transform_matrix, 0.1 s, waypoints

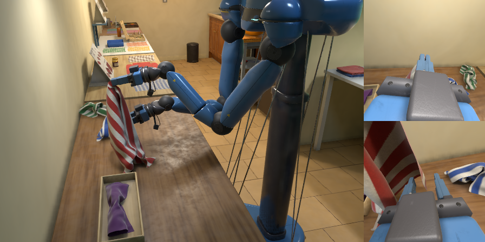R 624 -161 938, 94 0 -34, 0 -100 0, 50. L 638 -101 1156, 96 -20 -20, -21 -98 0, 2. Base. Camera 600 1163 1540, -17 -89 -42, -98 20 -2
right matrix: 0.336 0.002 0.942 0.624 0.003 -1.000 0.001 -0.161 0.942 0.003 -0.336 0.938; gripper: 0.050
left matrix: 0.200 -0.205 0.958 0.638 -0.039 -0.979 -0.202 -0.101 0.979 0.003 -0.204 1.156; gripper: 0.002
base: 0.000 0.000 0.000

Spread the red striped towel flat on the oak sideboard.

right matrix: 0.337 0.002 0.941 0.635 0.003 -1.000 0.001 -0.161 0.941 0.002 -0.337 0.932
left matrix: 0.193 -0.197 0.961 0.638 -0.035 -0.980 -0.194 -0.102 0.981 0.003 -0.196 1.156; gripper: 0.000
